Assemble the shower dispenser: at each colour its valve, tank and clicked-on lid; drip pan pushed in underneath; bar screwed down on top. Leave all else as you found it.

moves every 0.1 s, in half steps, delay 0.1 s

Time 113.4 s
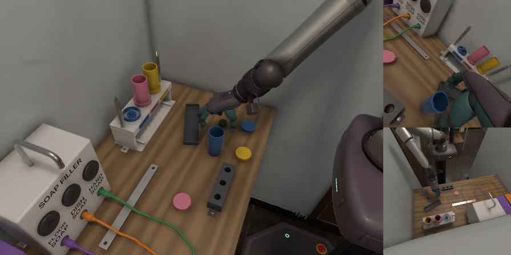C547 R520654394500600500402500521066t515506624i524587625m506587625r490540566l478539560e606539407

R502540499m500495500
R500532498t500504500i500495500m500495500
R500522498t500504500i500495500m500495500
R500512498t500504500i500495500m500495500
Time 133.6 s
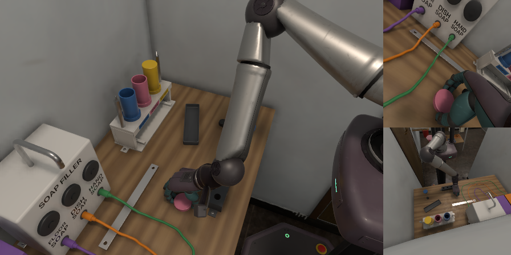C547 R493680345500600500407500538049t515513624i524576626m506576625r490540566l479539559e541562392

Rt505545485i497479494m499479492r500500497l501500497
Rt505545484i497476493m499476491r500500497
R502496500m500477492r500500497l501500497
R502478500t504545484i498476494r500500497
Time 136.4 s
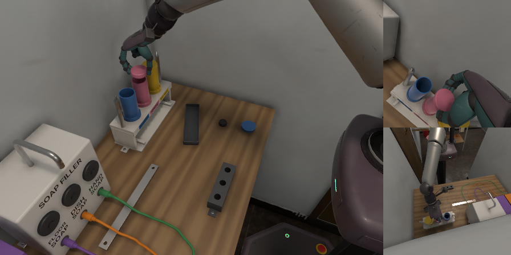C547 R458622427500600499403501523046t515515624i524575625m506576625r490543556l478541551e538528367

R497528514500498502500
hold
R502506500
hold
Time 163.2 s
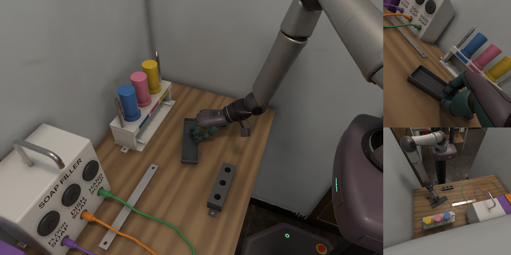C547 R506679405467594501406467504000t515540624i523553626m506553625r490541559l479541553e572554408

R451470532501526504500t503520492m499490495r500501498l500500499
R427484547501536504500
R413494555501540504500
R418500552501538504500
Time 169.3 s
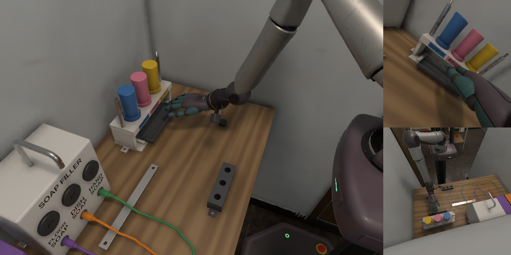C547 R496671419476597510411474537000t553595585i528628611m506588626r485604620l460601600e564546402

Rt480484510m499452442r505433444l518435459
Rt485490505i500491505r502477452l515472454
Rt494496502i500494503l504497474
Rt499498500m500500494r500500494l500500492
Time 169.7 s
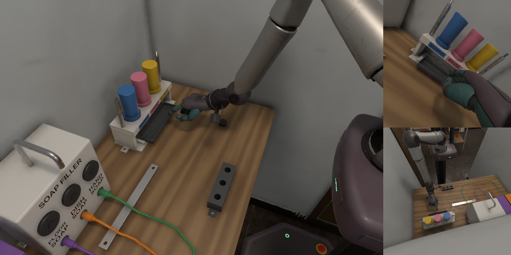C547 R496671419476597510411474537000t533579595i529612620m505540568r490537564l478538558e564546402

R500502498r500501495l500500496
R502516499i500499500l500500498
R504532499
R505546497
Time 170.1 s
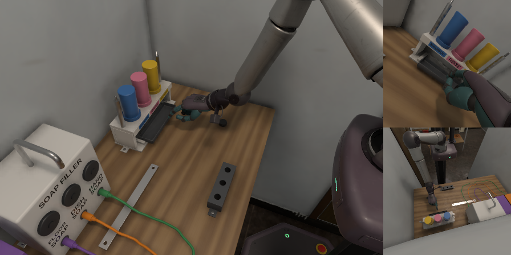C547 R496673419476597510411474537000t533579595i529610621m505540564r490538559l478537555e564548403

R505552497
R503552497
R500548498
R494536501
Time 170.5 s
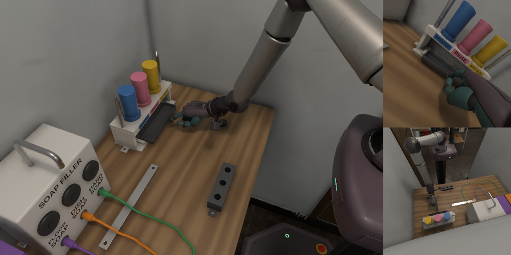C547 R496682418476597510411474537000t533579595i529610621m505540564r490538559l478537555e562555404

R485522505
R473506510
R462496514
R455492516
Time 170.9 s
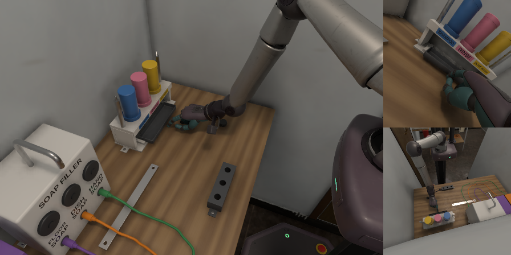C547 R493684420476597510411474537000t533579595i529610621m505540564r490538559l478537555e560559404

R451492517
R450494519
R451496517
R462496514
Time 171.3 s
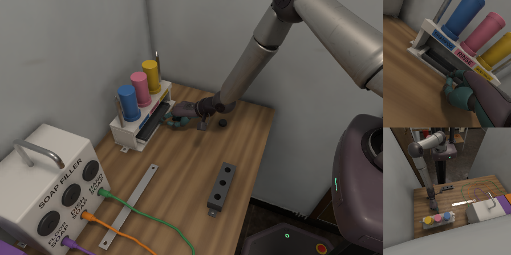C547 R486684423476597510411474537000t533579595i529610621m505540564r490538559l478537555e558560403

R473498510
R482498506
R489498504
hold
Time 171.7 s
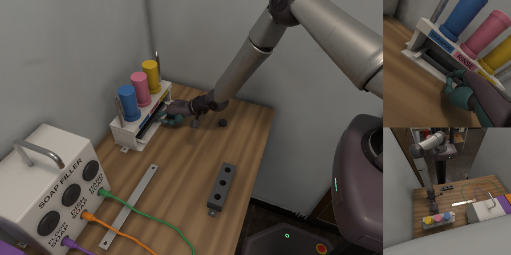C547 R481683425476597510411474537000t533579595i529608622m505540564r490538559l478537555e556561403

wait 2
R498498500i500504499
hold
Ri500506498
R500498498i500507498
R509498496i500508497
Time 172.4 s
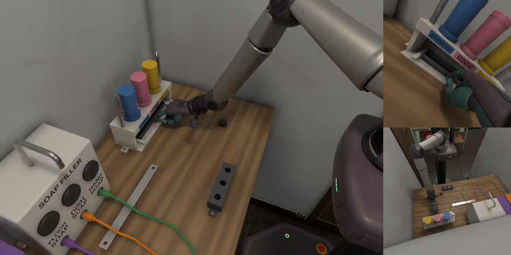C547 R481683425476597510411474537000t533579595i528606623m505540564r490538559l478537555e556561403

R518494492i501508497
R521482489499500498500
R519466480497500493500i501505498
R521448464495500488500i500499500
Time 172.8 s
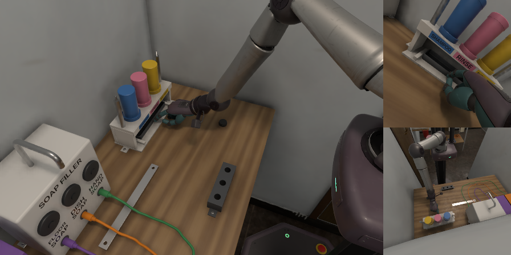C547 R483682423477597509410475537000t533579595i529614620m505540564r490538559l478537555e557558402

R523434446493500484500i500496501
R531428429492500482500
R533428423492500480500i500498501
R531438431494500482500
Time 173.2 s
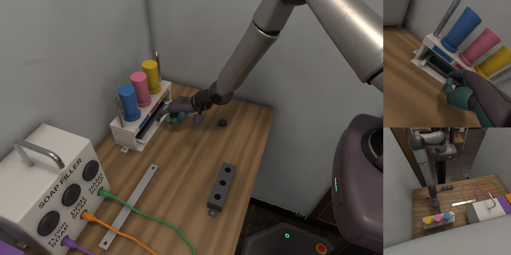C547 R487671414486599506409485538000t533579595i529610621m505540564r490538559l478537555e554543395

R524452444495500486500
R517472465
R509484481497500495500
hold
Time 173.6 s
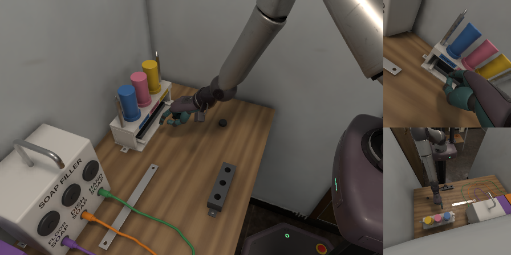C547 R490665406491600503408491538000t533579595i529610621m505540564r490538559l478537555e553535390

hold
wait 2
Rt499498502
Rt498484516i498499501m500499512
Rt494457529i497498502m500511540r500500501l501500501
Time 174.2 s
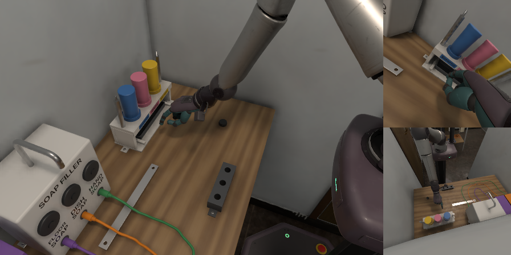C547 R490665406492600503408492538000t533578595i529610621m505540564r490538559l478537555e553534389

Rt489430527i496497502m500542556r500502505l501501503
Rt486429512i497497502m501564544r500501505
Rt488451499m501547520l501500502
Rt493476496m501528502r500500502l500500501
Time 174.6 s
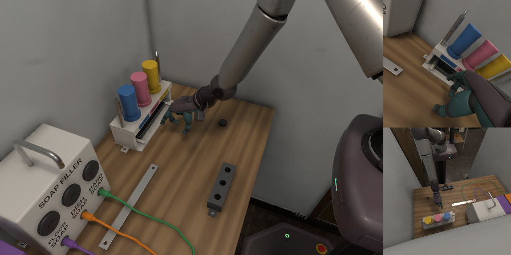C547 R490665406492600503408492538081t520502627i524607624m506589626r490539564l479538557e553534389

Rm500511499r500501501l500500501
Rm500507499r500501501
Rr500501501l501501501
R497494493t499511501i500488501m500488500r500501501
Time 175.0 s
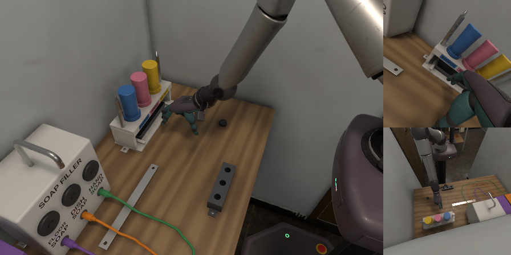C547 R490665406492600503408492538096t516488623i524606624m506606625r490539565l478538558e553534389

R492484482t499516501m500488500
R479484458500500498500t500515501i500487500m500488500
R463492430499502496500t500512500i500489500m500488500
R449506404t500512500i500488500m500488500
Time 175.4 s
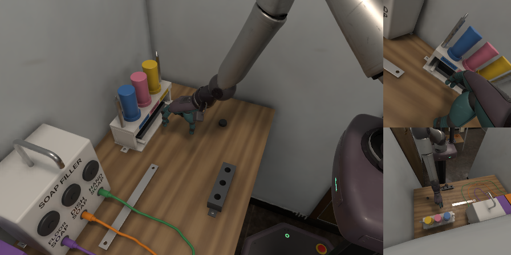C547 R488663403492600503408492538073t515504624i524591625m506592625r490540566l479539559e549532384

R438516387499502496500t500506500i500495500m500489500
R434522378499502496500t500504500i500495500m500495500
R433524373499500496500i500498500m500499500
R434526371499500496500t500508499i499495500m500498499r500500499l500500499
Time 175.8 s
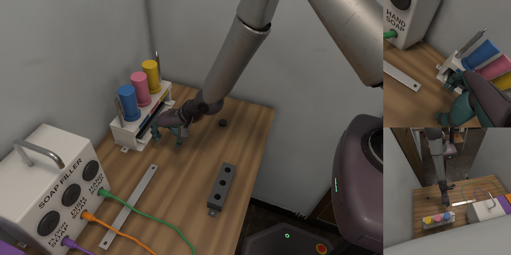C547 R478666386495600502408495539054t515513624i524582625m506580625r490540566l479539559e535533368

R434526371499500496500t500502500i500498500r500500501l500500501
R433526375499502496500t501508499i500495499m500494499r500500498l500500499
R435526376497502493500t500497501i500501500m500500501r500500501l500500501
R440522387t500497500i500501500
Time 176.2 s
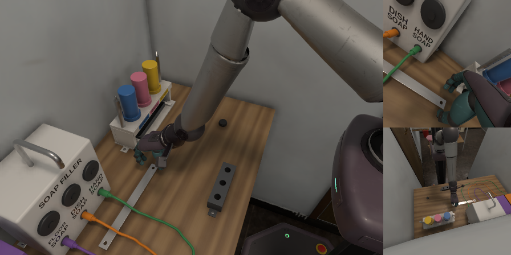C547 R468670368497600501408497539045t515518624i524578625m506578624r490540566l479539559e526536353

R452518406r500500501
R468510435
R484506465
R493500486500500500500
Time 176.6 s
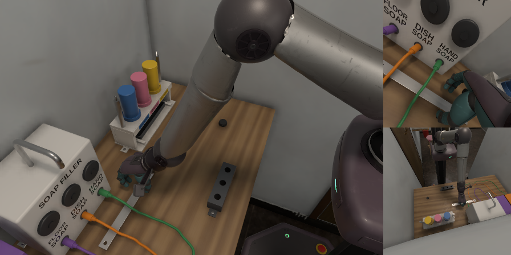C547 R459674352500600500408500540049t515515624i524579625m506579626r490540566l479539560e520541332

hold
hold
hold
hold
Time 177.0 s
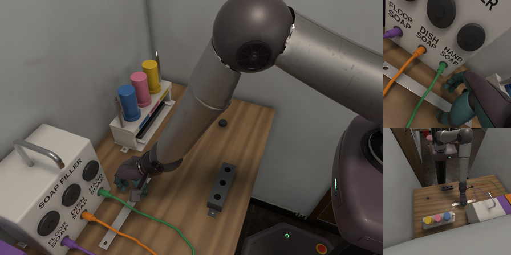C547 R458674351500600500408500540050t515515624i524579625m506579626r490540566l479539560e520542331

hold
R503500503
hold
hold
R503498503
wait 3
R502508500t500506500i500495500m500494499
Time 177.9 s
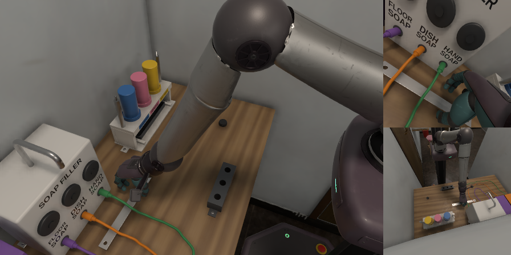C547 R458674351500600500408500540050t515515624i524579625m506579626r490540566l479539560e520542332

R502518500
R502528500i500495500m500495500
R501532502t500504500i500495500m500496500
R501530502t500503500i500495500m500496500
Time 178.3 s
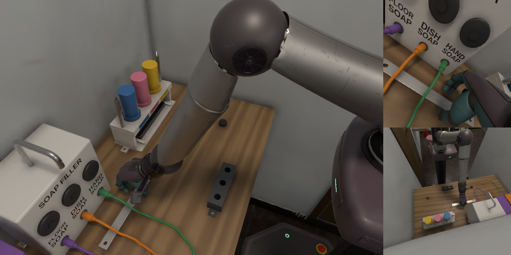C547 R458677351500600500408500540037t515521624i524572625m506572625r490540566l479539560e519545332

R504524501t500503500i500496500m500495500
R504516501t500503500i500496500m500496500
R502508500t500504500i500496500m500496500
Rt500504500i500496500m500496500
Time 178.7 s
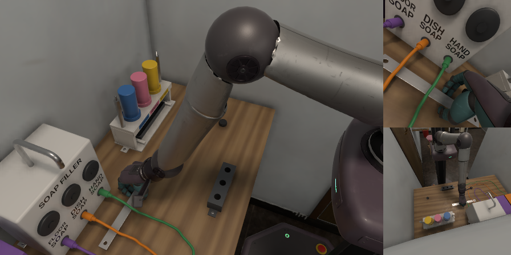C547 R458681351500600500408500540029t515524624i524568625m506567625r490540566l479539560e518547333

Rt500504500i500495500m500496500
Rt500505500i500495500m500495500
Rt500501500i500499500m501500500
Rt501508498i499498499m500498499r500500499l500500499
Rt501514496i499495498m500495497r500500497l501500497
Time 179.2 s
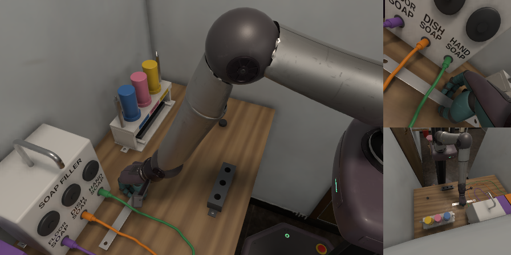C547 R458681351500600500408500540024t515525625i524564625m506564625r490540566l479539560e517548333

R504502501500500500500t502519495i499493498m499493497
Rt501517495r500500497l501501497
R503500505i499492497m500492497r500500497l501500497
R509496521r500500497l500500498
R520494544i499492498r500500497l500500498
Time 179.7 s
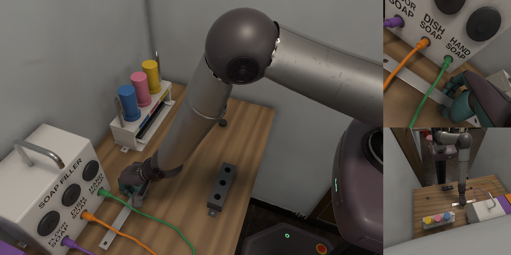C547 R458681351500600500408500540021t515527624i524563625m506563625r490540562l479539556e517548333

R534492580
R545492607r500501497l500501498
R554490628
R556486637
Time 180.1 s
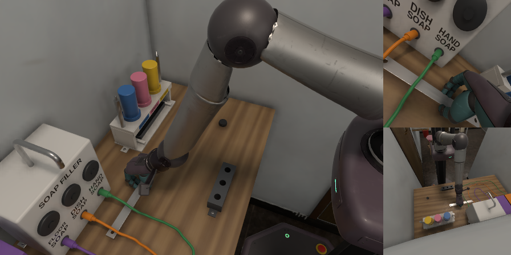C547 R463680361500600500408500540021t515527624i524563625m507564625r490540559l479540553e519546344

R557470635r499501499l500501499
R551448623
R539418594
R528390566r500501499l500501499
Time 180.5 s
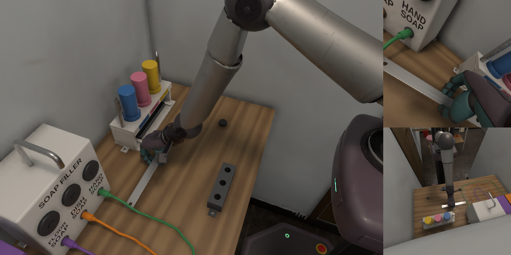C547 R472676384500600500408500540021t515527624i524563625m507563625r490541557l478541552e531540368

R517372549
R514362553
R514366569
R516374588
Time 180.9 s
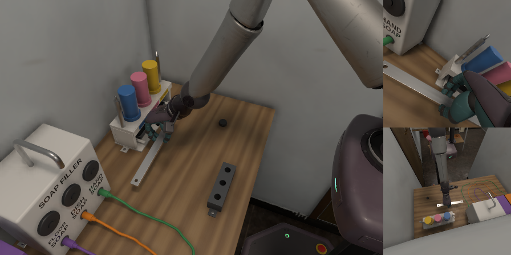C547 R475656393500600500408500540021t515527624i524563625m507563625r490542556l478542551e543525371

R511386603498498500500
R500392611
R481396615
R465398613
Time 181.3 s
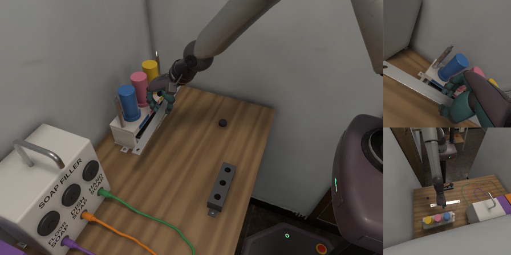C547 R477638408500600500408500539021t515527624i524563625m507563625r490542556l478542551e557519379

R446402606
R433410601e494528525
R426424594500498500500e476542521
R428442586
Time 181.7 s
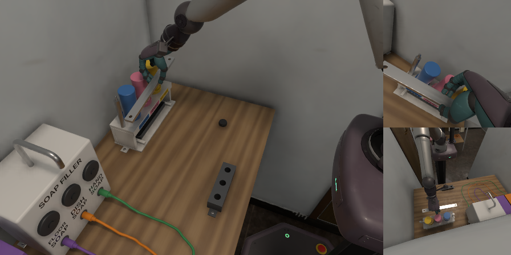C547 R468624426500600499408501539021t515527624i524563625m507563625r490542556l478542551e558522384

R444474565
R463500545
R480512522
hold
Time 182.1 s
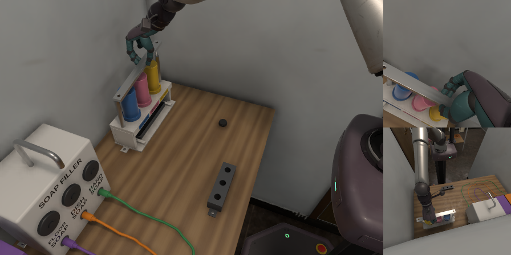C547 R460620436501600499408501538021t514527624i524563625m507564625r490542556l478542551e554530387

Rt503516496i499492497r500501499
hold
hold
hold
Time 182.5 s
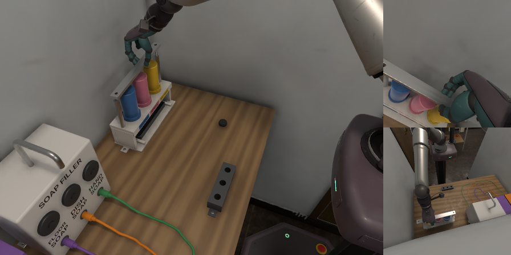C547 R459621437501600499408501538021t515527624i524563625m507563625r490543556l478542551e554531387

hold
hold
R501496496
hold
hold
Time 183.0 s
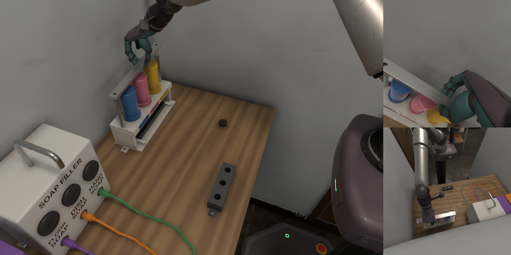C547 R459621437500600499408501538021t516527624i524563625m507563625r490543556l478542551e553531387

R502498499
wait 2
R502500500498500501500
R500502500491500504500
R498504500488500505500
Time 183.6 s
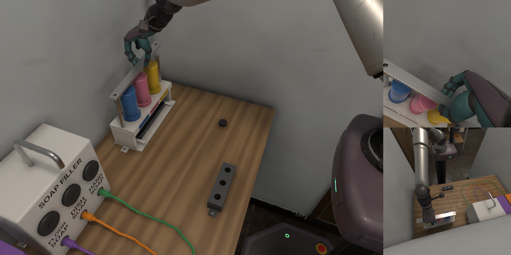C547 R459621437500600499408501538021t516527624i524563625m507563625r490543556l478542551e554532388

R498508500
R500510500
R502512499
R502512499
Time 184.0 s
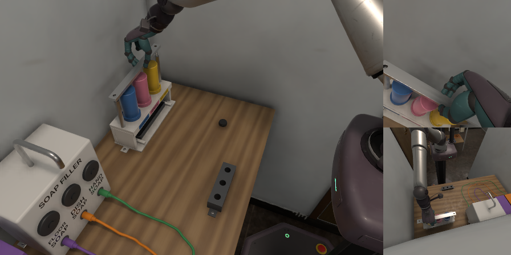C547 R458623437498600494408500538021t516527624i524563625m507563625r490543556l478542551e554534390

R502512499
R502514499
R502514499
R502514499
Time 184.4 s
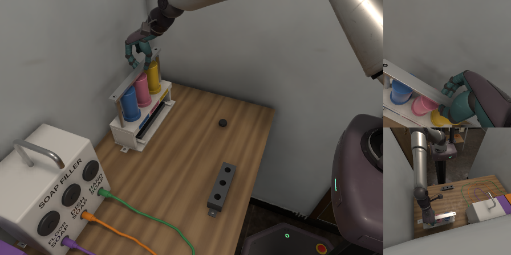C547 R458625437498600494408500538021t516527624i524563625m507563625r490543556l478542551e554535391

R502514499
R500512498
R500508498
hold
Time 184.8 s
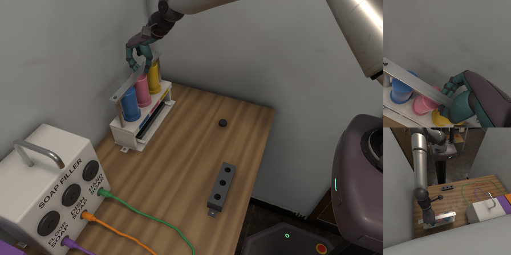C547 R458628437498600494408500538021t516527624i524563625m507563625r490543556l478542551e554536391

hold
Rt501512497i499495498m499495498
R502498499t500504500i500498500m500499500
Rt500499500i500501500m500501500
R502496499t500497500i500503500m500503500
R502494499t500495500i500506500m500507500r500500501
R502490499t500495500i500507500m500508500r500499502l500500503
